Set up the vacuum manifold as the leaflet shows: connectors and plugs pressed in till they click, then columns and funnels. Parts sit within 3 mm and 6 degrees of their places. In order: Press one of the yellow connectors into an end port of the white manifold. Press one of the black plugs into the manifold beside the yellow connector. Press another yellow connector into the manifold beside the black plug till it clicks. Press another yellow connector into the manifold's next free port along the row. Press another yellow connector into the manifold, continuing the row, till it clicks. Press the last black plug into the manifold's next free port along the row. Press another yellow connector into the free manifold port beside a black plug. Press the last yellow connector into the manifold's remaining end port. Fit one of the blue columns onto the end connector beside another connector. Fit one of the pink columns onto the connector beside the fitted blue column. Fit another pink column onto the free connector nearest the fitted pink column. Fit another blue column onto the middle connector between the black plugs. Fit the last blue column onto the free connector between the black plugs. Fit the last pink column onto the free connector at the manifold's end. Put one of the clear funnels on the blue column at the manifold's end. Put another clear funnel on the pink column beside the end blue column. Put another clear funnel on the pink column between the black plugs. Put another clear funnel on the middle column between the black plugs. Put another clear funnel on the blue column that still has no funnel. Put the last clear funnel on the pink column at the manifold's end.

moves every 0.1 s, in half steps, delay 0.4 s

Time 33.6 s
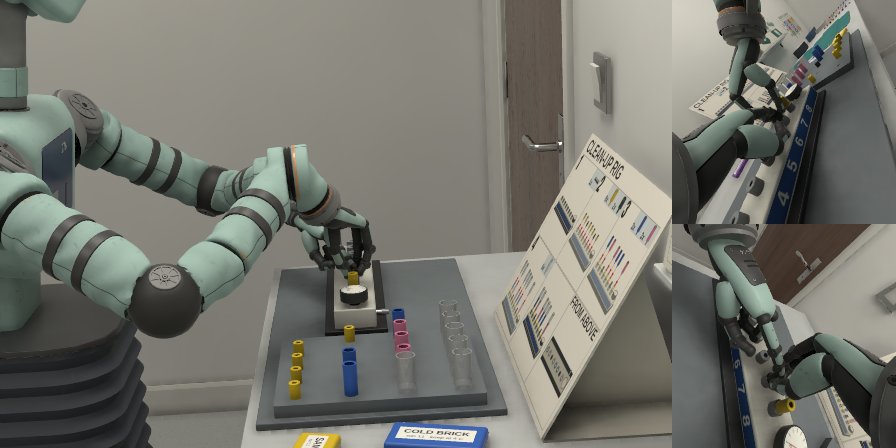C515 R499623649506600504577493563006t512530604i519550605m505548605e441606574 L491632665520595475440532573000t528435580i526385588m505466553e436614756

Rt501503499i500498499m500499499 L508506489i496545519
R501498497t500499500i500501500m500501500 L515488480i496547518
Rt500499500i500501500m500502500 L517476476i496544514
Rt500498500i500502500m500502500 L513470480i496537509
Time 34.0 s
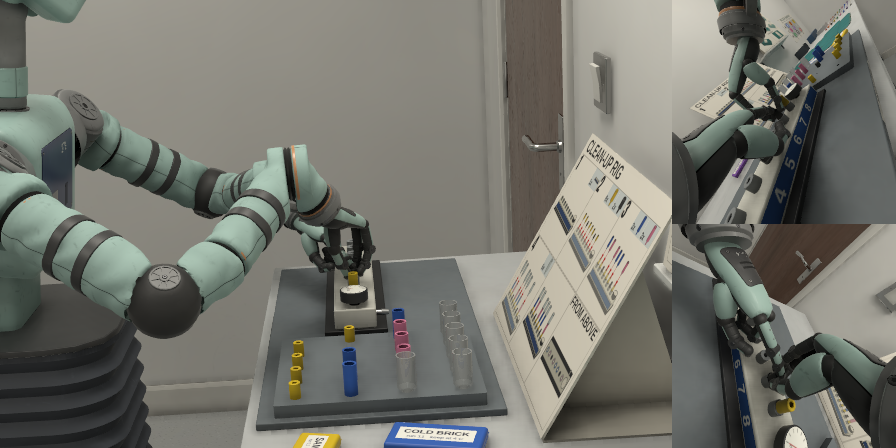C515 R499623649506600504577493563006t512530604i519550605m505548605e441606574 L491632665521594473440534573000t528435580i526385588m505466553e436615757

Rt500497500i500502500m500503500 L504472494i497530504
Rt500494500i499505500m500507500 L493476508
Rt501489500i500512500m500512500 L485482516
R495492503i500510500m500511500 L483486519i501490499
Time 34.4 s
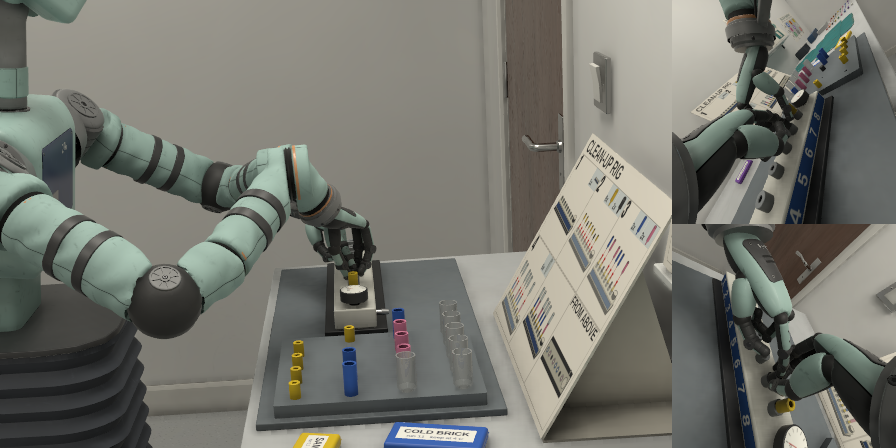C515 R499623649506600504577493563009t512528604i520551605m505549605e441606574 L493626661519595475440531573000t528435580i525408602m505466553e441611753

R496484502i501506500 L481488529i502480497
R498474496 L482490542i502479497
R491466478 L488492544i501486497
R482466458t500499500 L490494538i500492498
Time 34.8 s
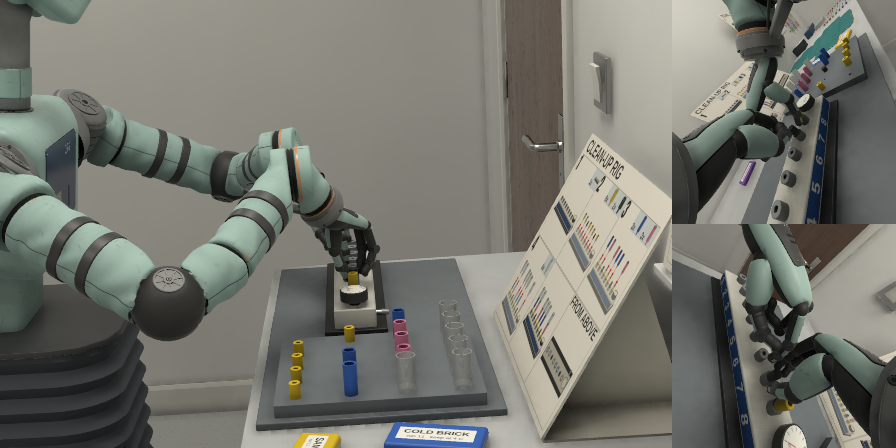C515 R499623649505600505577493563025t512521604i519559606m505558605e441606573 L493621662517596479439527575000t528436581i522432606m505466553e443606754

R470480434 L492496529
R463492415e453500434 L494496521i500498499
R463500409e444502434 L496496511
R464506408e437498435 L498498505
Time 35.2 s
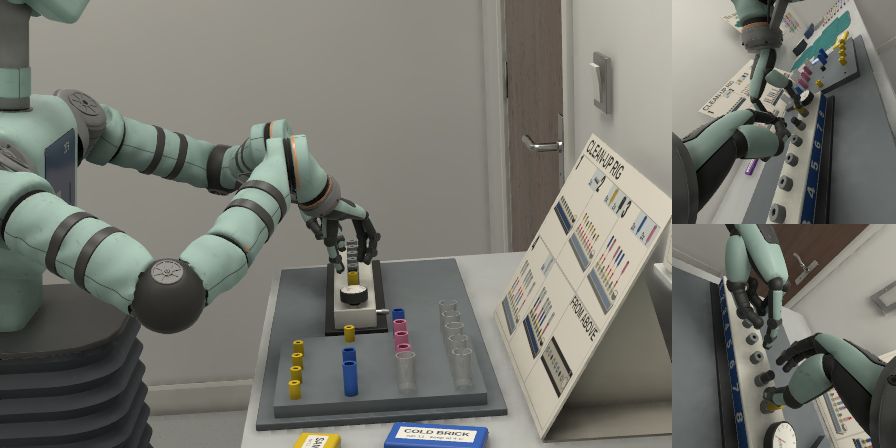C515 R498619647506600504577493563033t513517604i520563606m505563605e441603571 L490620670517596480439526575000t528435580i524411604m505466553e440605761

R464508408e430496438 L497498504
R464510411e428494444
R464510417e429492450 L498498501
R468510424e434492461
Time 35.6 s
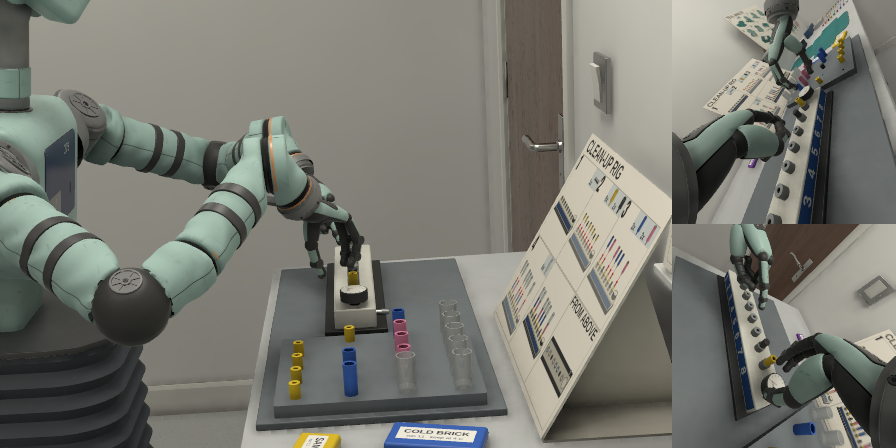C515 R490616627506600505577492563034t513516604i520563606m505563605e427601553 L489619675517597480439526575000t528435580i524408602m505466553e438604765

R474512437e444496472
R480516454e458502482
R488520470
R493520486498500501500
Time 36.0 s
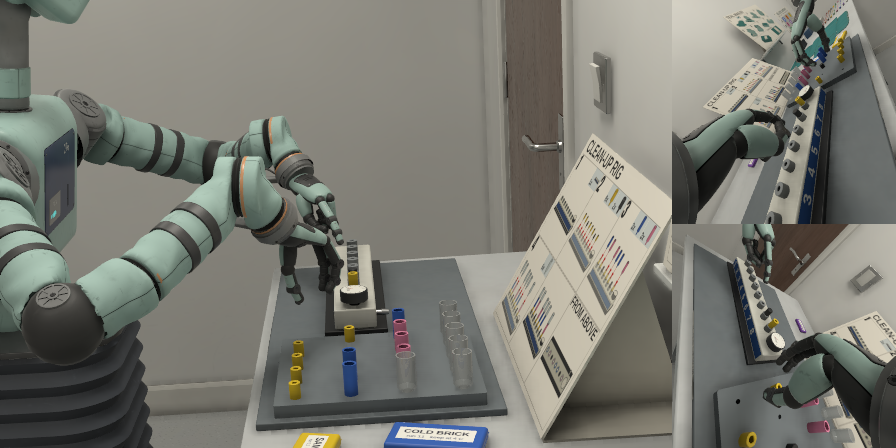C515 R484619610506600505577492563034t513516604i520563606m505563605e415600544 L489619675517597480439526575000t528435580i524408602m505466553e437604766

R496514495
R497506499
hold
hold
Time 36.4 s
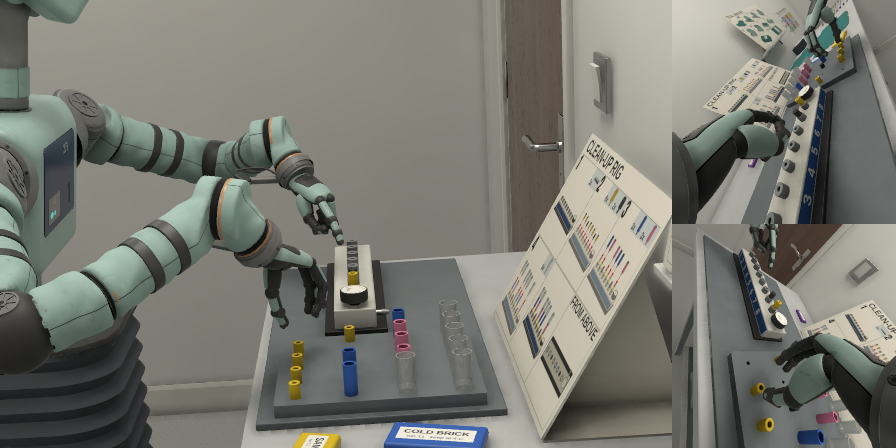C515 R479623599506600505577493563034t513516604i520563606m505563605e403601539 L489619675517597480439526575000t528435580i524408602m505466553e438604766

hold
hold
hold
R497496504
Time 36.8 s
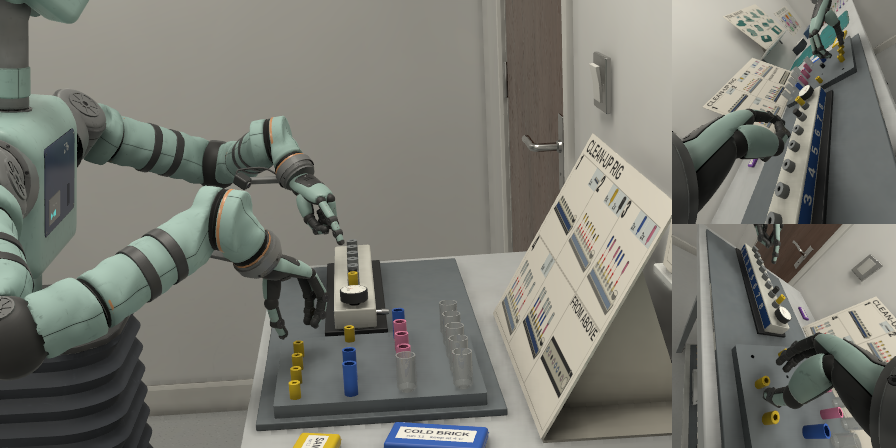C515 R479625598505600504577493564034t513516604i520563606m505563605e403601539 L489619675517597480439526575000t528435580i524408602m505466553e438604765

hold
R499498503
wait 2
R498506501t500503500i500497500m500497500
R498516501t500505500i500494500m500495500
R496520502
R496520502t500504500i500494500m501495500
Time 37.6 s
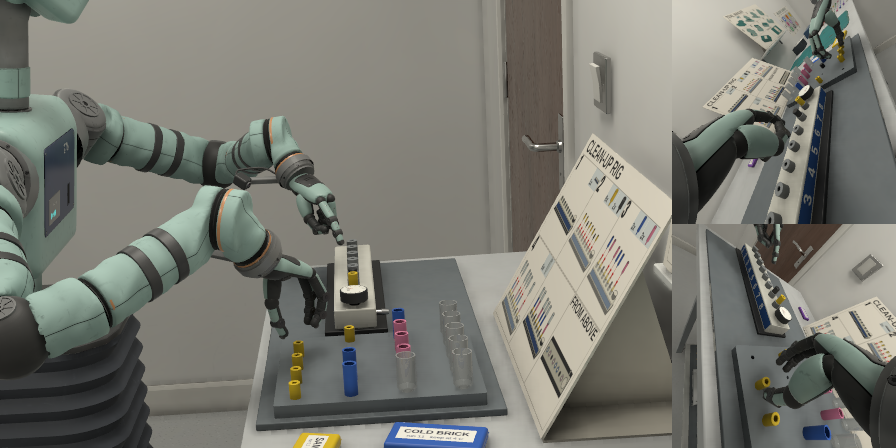C515 R479625598505600504577493564034t513516604i520563606m505563605e403602539 L489619675517597480439526575000t528435580i524408602m505466553e438604765

R498516501t500504500i500494500m501495500
R498510501t500504500i500494500m500495500
R498504501t500504500i500494500m500495500
R498502501t500504500i500494500m500495500
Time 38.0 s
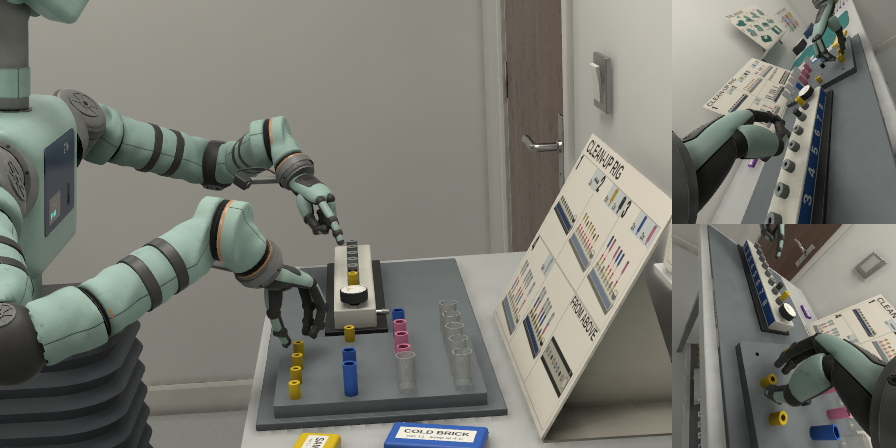C515 R479629599505600504577493564025t513520604i520558606m505558605e402604540 L489619675517597480439526575000t528435580i524408602m505466553e438604765

Rt500504500i500494500m500495500
Rt500504500i500494500m500495500
R498494501t500499500i500498499m500494500
R498490501t500499500m500494500
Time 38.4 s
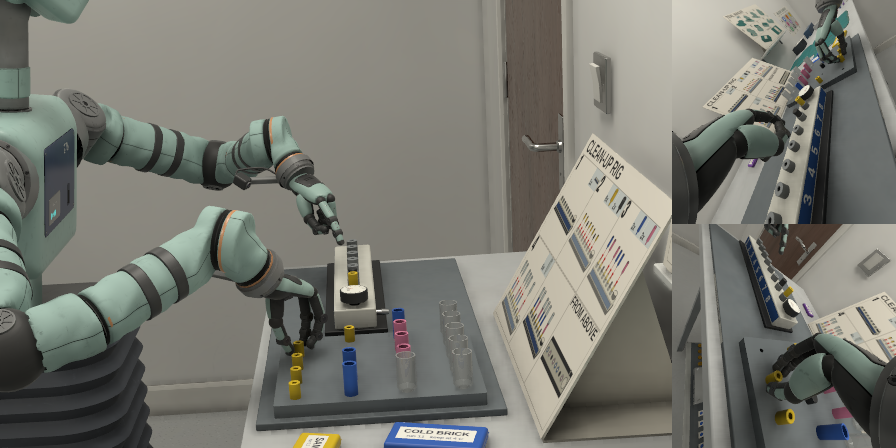C515 R479632598505600504577493564014t513525604i520551606m505552605e402605540 L489619675517597480439526575000t528435580i524408602m505466553e438604765

R498484501t500502500i499498499m500496500
R497476504t500508498i499495499m500499499
R503462514t501513497i499494499m500499498
R508454530t501510497
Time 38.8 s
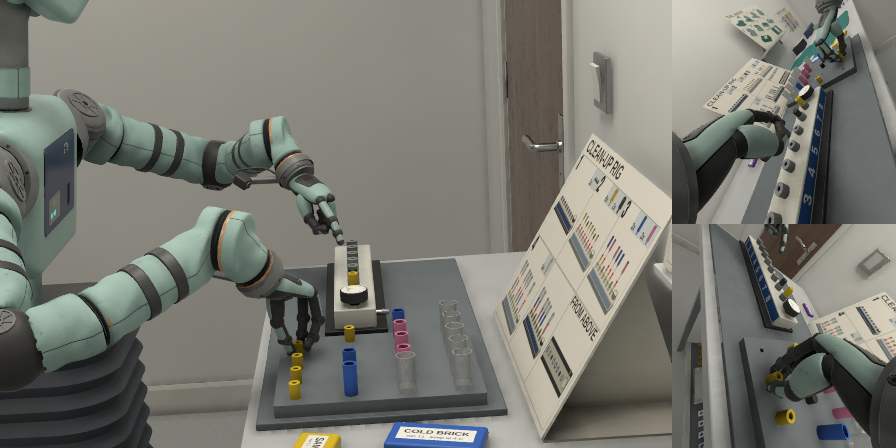C515 R479632598505600504577493564009t513525605i521547606m506547606e402605540 L489619675517597480439526575000t528435580i524408602m505466553e438604765

R516458557t501510497m499497498e558494523
R525466579i498494498e575504539
R528470589t501508498e581504548
R526472590t502508498i498493498m500496498e580502555
